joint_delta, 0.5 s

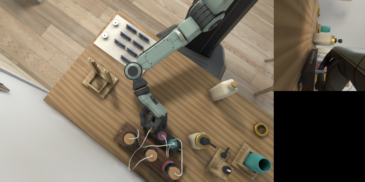R joints 28 8 69 78 -76 -159, 622 -29 48, 85 21 -49, -10 96 25, 0, tips 19 45 127, 24 68 131, 8 54 76, -14 52 67. Torso joints 737. Camera 669 -71 1032, -17 -9 -98, -46 89 0

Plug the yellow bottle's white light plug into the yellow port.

R498492520489505500500t507526485i506474481m500500500r500501500
